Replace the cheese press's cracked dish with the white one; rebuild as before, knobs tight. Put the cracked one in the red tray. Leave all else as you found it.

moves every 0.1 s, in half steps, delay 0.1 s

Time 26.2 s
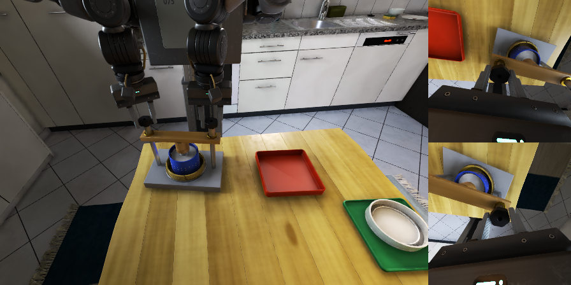C542 R444587368500600500411500455037e388495365 L494587363500600499400500506037e543481364

hold
L500504496502500500493
R504502498500500500493
hold
L500504496500500500500
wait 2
R504502498500454500500e506480504 L500502496500454500500
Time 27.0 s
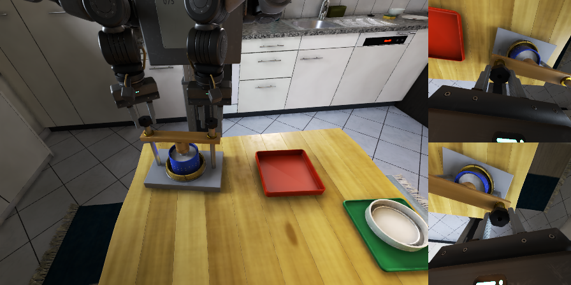C542 R444587368500600500411500455037e388495365 L494587363500600500400500506037e543481364

R504502498500408500500 L500502496500408500500
R504502498500378500500 L500502496500380500500e504496502
R504502498500376500500 L500502496500378500500
R504502498500376500500e506478506 L500502496500378500500e502494504
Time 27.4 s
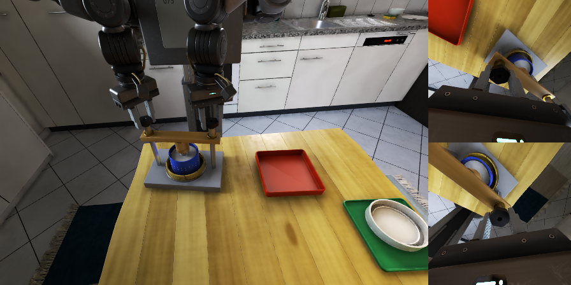C542 R444587368500600500451500413037e389494365 L494587363500600500414500450037e545483363

R504502498500374500500 L500502496500378500500
R504502498500376500500 L500502496500378500500
R504502498500376500500 L500502496500378500500
R504502498500376500500e506480506 L500502496500378500500e504494502
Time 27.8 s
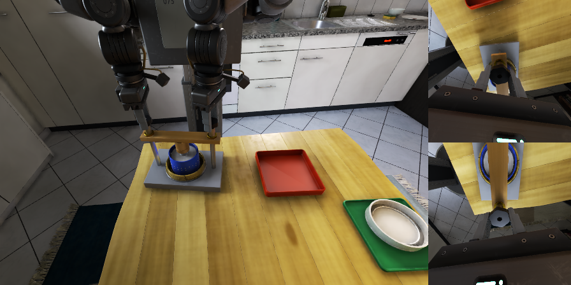C542 R444587368500600500531500405037e389493365 L494586363500600500479500402037e546486362

R504502498500374500500 L500502496500378500500
R504502498500374500500 L500502496500378500500
R504502498500374500500e506480506 L500502498500376500500
R504502498500376500500 L500502498500378500500
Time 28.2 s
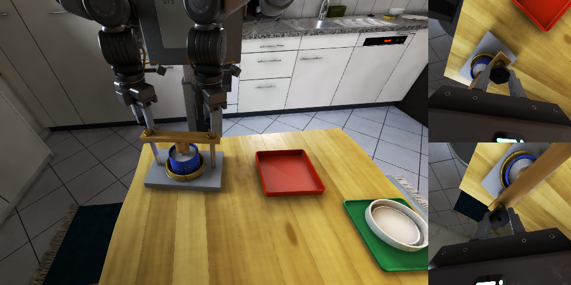C542 R444587368500600500591500459037e389492366 L494586363500600500557500418037e547488361

R504502498500376500500 L500502498500378500500e502494502
R502502498500376500500 L500502498500378500500
R502502498500376500500 L500502498500380500500
R502502498500376500500e508478506 L500502498500378500500e502496504
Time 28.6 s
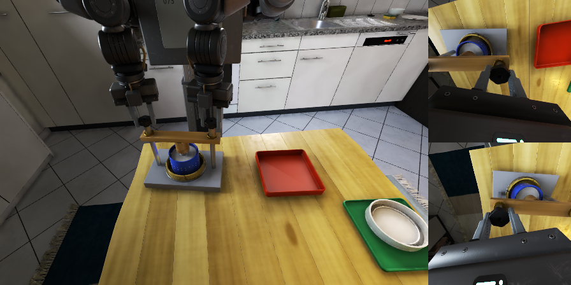C542 R444587368500600500592500540037e389491366 L494586363500600500599500487037e548490360

R502502498500378500500 L500502498500378500500
R502502498500376500500 L500502498500378500500
R502502498500376500500 L500502498500378500500
R502502498500378500500e508480506 L500502498500380500500e500496502
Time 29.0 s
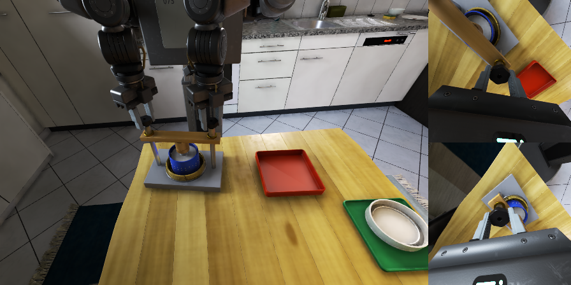C542 R444587368500600500531500595037e390490366 L494586363500600500577500564037e549492359

R502502498500378500500 L500502498500378500500
R502502498500376500500 L500502498500376500500
R502502498500378500500 L500502498500378500500e500496502
R502502498500378500500 L500502496500378500500
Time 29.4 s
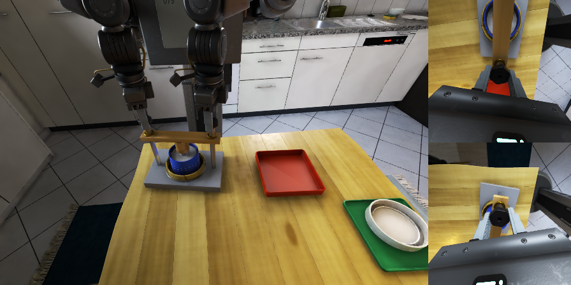C542 R444587368500600500451500587037e390489366 L494586363500600500505500600037e550494359

R502502498500378500500e508478508 L500502496500380500500
R502502498500376500500 L500502496500378500500
R502502498500384500510 L500502496500384500510
R502502498500424500500 L500502496500424500500
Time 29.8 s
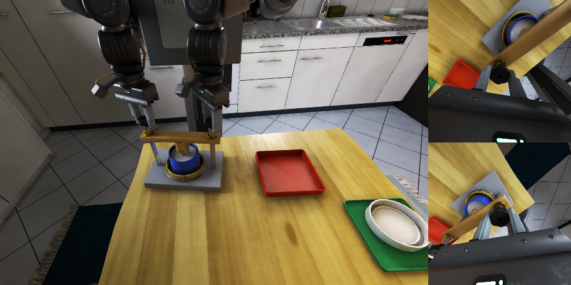C542 R444587368500600500405500533037e391488367 L494586363500600500438500579037e550496358

R502502498500466500500 L500502496500466500500
R502502496
hold
hold
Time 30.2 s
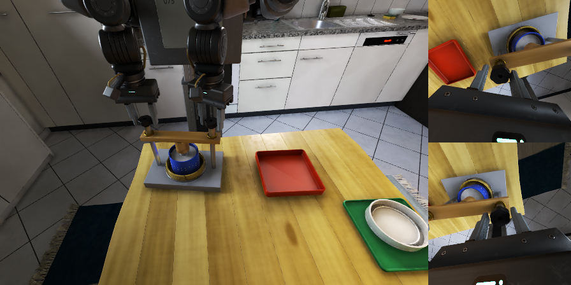C542 R444586368500600500400500499047e391488367 L494586363500600500415500553047e551497358

hold
R500502496500546500500 L498504498500546500500e494476506
R500502496500592500500 L498504498500592500500
R500504496500620500500e502488504 L500502496500618500500
R500504496500624500500 L498502496500622500500
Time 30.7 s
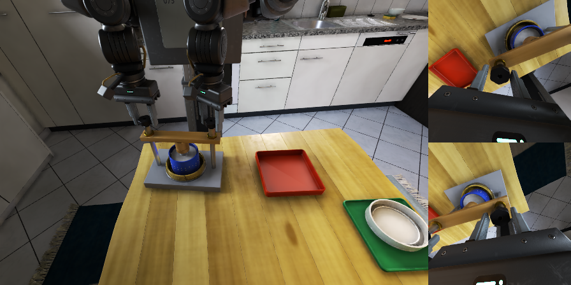C542 R444586368500600500404500527047e391489367 L494586363500600500433500575047e550496358

R502502496500622500500 L500502496500622498500
R502502498500622500500 L500504498500622498500e492474508
R502504498500622500500e502488504 L500504498500622500500
R500504496500624500500 L498502496502622500500
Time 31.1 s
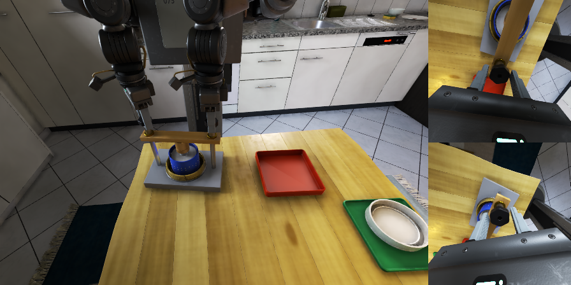C542 R444586368500600500455500589047e390490366 L494586363500600500510500600047e549494359

R500502496500624500500 L498502496502622500500
R502502496500624500500e500490504 L498502496500622500500e492474510
R500502496500622500500 L500504496500622500500
R500502496500624500500 L500502498500622500500
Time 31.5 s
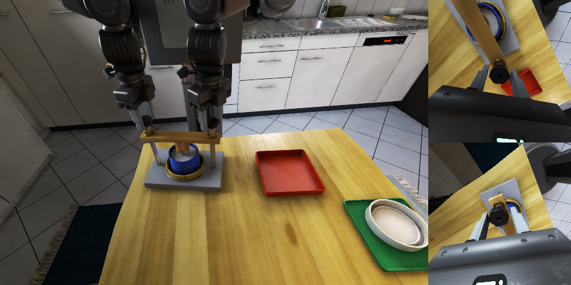C542 R444586368500600500546500589047e390490366 L494586363500600500586500552047e548491360

R500504498500622500500e500490504 L500504498500622500500e494474510
R502504496500624500500 L498502496500624500500
R502504496500622500500 L498504496500622500500
R502502496500624500500 L498502496500622500500
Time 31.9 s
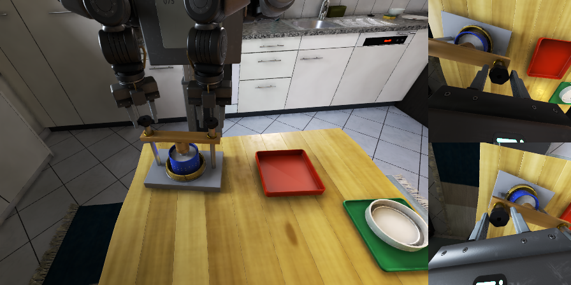C542 R444586368500600500596500527047e390491366 L494586363500600500596500472047e547489360

R500502498500624500500e502488504 L500504498500622500500e494474510
R500502498500624500500 L500502496500622500500
R500504498500622500500 L500502498502620500500
R500504496500624500500e502490504 L498502498502624500500e492474512
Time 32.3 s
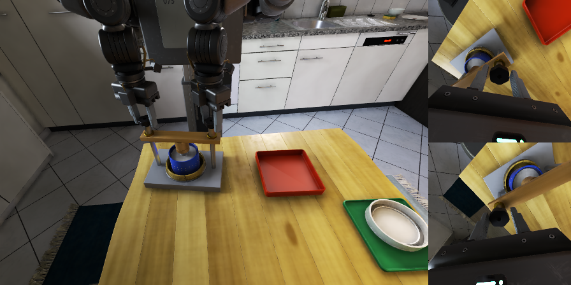C542 R444586368500600500584500446047e389492366 L494586363500600499545499411047e547487361

R502504496500622500500 L498504496500622500500
R502502496500622500500 L500504496500620500500
R502502498500622500500 L500502498500620500500
R500502496500622500500e500488504 L500502496500620500500e490472512
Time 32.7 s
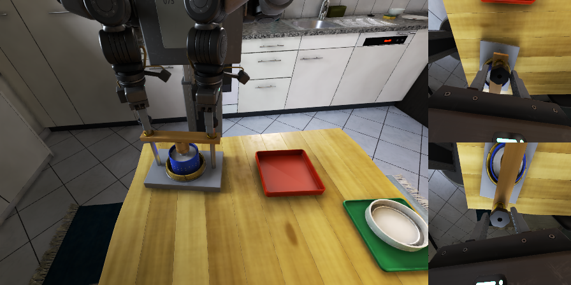C542 R444586368500600500517500401047e389493365 L494586363500600500465500406047e546484362

R500502496500624500500 L500502496500624500500
R500504496500622500500 L498502496500622500500
R502504496500624500500e498492502 L498504498500624500500
R502504496500616498500 L500504496500616500500
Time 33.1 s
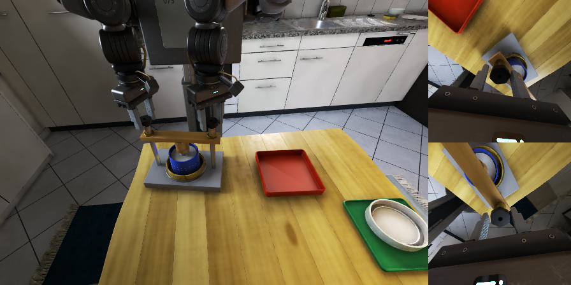C542 R444586368499600500448499415047e389493365 L494586363500600500412500453047e544482363

R502502496500576498500 L500504496500574498500
L500502496502532498500
R500502498502506500500 L498502498
R500504498502500500484 L498502498500500500484
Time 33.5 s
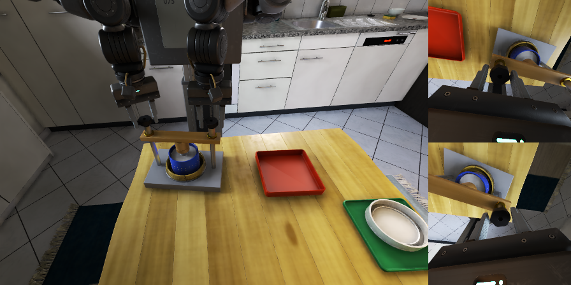C542 R444586368500600500411500455047e388494365 L494586363501600500400501506047e543481363

hold
L500504496
R502502496
hold
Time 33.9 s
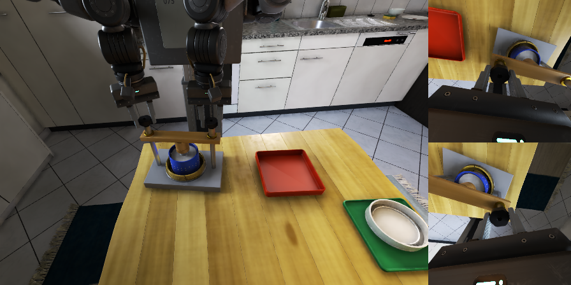C542 R444586368500600500411500455037e388494365 L494586363500600500400501506037e543481363

hold
R504502498500500500493 L500504496500500500493
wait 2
R504502498500452500500e506480506 L500504496500454500500e500486506
R504502498500406500500 L500504496500408500500
R504502498500378500500 L500502496500380502500
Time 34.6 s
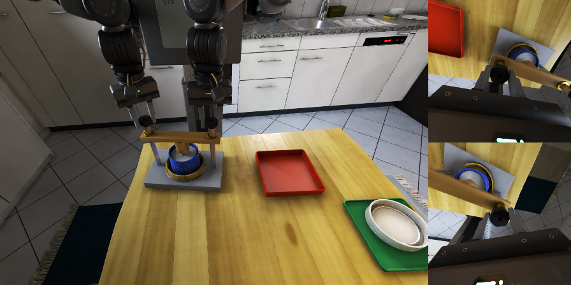C542 R444586368500600500420500440037e388494365 L494586363501600500401501488037e543481363

R504502498500376500500e506480506 L500502496500378502500e508496502
R504502498500376500500 L500502496500378502500
R504502498500374500500 L500502496500378502500
R504502498500376500500 L500502496500380500500
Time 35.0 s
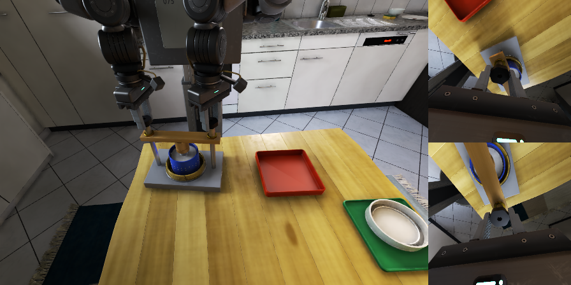C542 R444586368500600500501500400037e389493365 L494586363501600500450500413037e545484362

R504502498500376500500e506480506 L500502496498380500500e506494502
R504502498500376500500 L500502496498378500500
R504502498500376500500 L500502496498378500500
R504502498500376500500e506480506 L500502496498378500500e504494502
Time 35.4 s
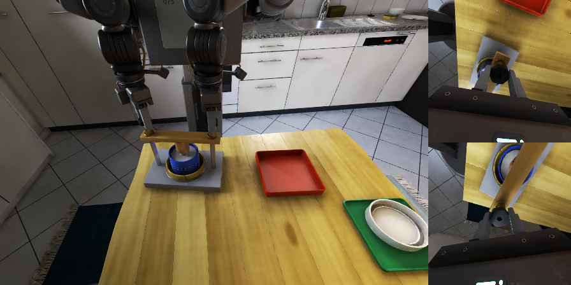C542 R444586368500600500574500433037e389492366 L494586363500600500530500405037e546487361

R504502498500376500500 L500502498498378500500
R504502498500376500500 L500502498498380500500
R504502498500374500500 L500502498500378500500e502496502
R504502498500374500500 L500502498500378500500
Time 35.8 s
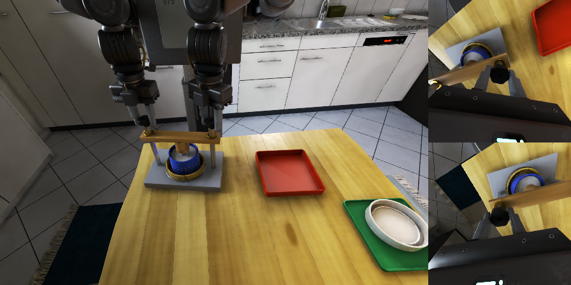C542 R444586368500600500600500509037e389491366 L494586363500600500590500456037e548489360

R502502498500374500500e504480506 L500502498500376500500
R502502498500374500500 L500502498500378500500
R502502498500374500500 L500502498500378500500
R502502498500378500500e508478506 L500502498500378500500e500496504
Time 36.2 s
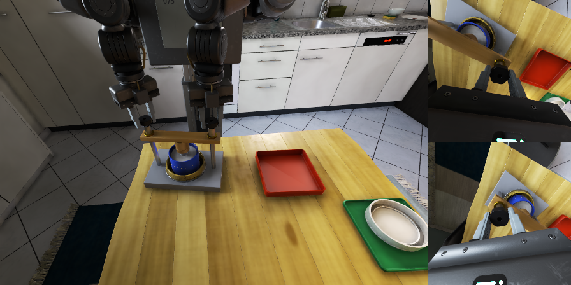C542 R444586368500600500559500581037e389491366 L494586363500600500593500537037e549491360

R502502498500378500500 L500502498500378500500
R502502498500378500500 L500502498500378500500
R502502498500378500500 L500502498500378500500
R502502498500376500500e508480506 L500502498500376500500e500496502
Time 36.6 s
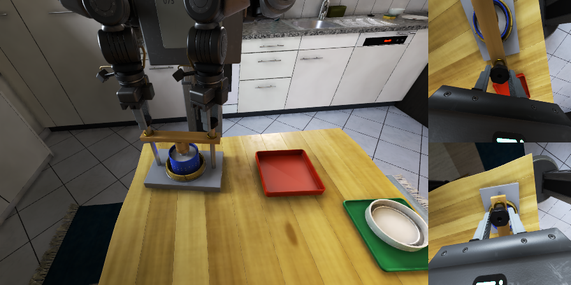C542 R444586368500600500481500598037e390490366 L494586363500600500536500593037e550493359

R502502498500376500500 L500502498500378500500
R502502498500378500500 L500502498500380500500
R502502498500376500500 L500502496500378500500e500496502
R502502498500376500500 L500502496500378500500
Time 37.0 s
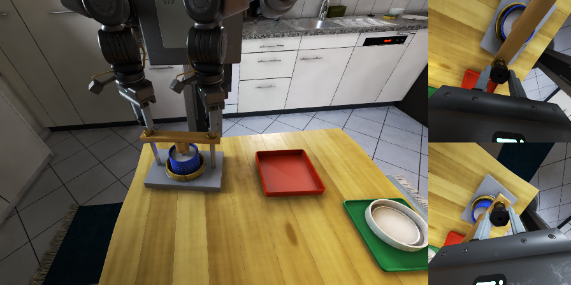C542 R444586368500600500420500561037e390489367 L494586363500600500466500594037e550495358

R502502498500384500510e508478508 L500502496500384500510
R502502496500422500500 L500502496500422500500
R502502496
R502502496500494500500 L498504498500494500500
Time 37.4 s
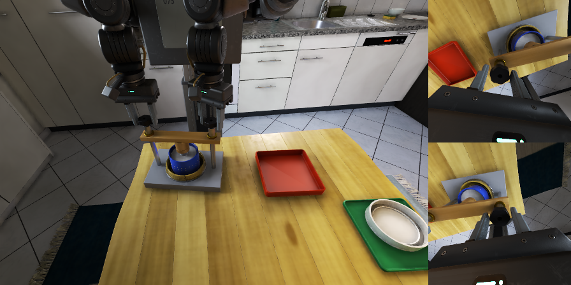C542 R444586368500600500400500500047e391488367 L494586363500600500416500554047e550496358

hold
hold
hold
hold
R502502496500546500500 L500502496500546500500
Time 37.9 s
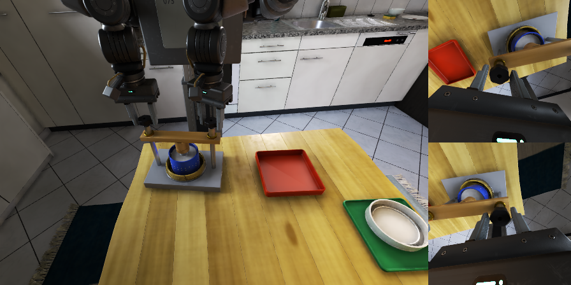C542 R444586368500600500400500499047e391488367 L494586363500600500415500553047e550496358

R500502496500592500500 L500502496500592500500e496476508
R500504496500620500500 L500502496500620500500
R500504498500622500500e500490504 L498504498502622500500
R502502498500622500500 L498504496502620500500
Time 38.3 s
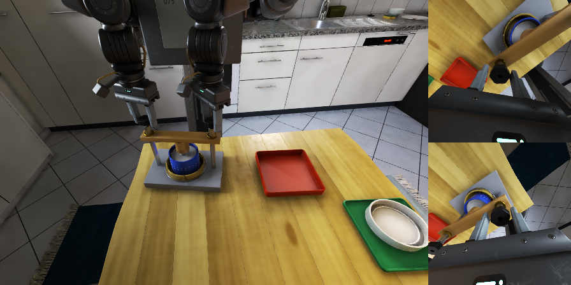C542 R444586368500600500411500546047e391489367 L494586363500600499451500587047e550495358

R502502496500622500500 L500504496500620500500
R500504496500622500500e500490504 L500502496500622500500e492472510
R500504496500624500500 L500502496500622500500
R500502498500624500500 L498502496500622500500
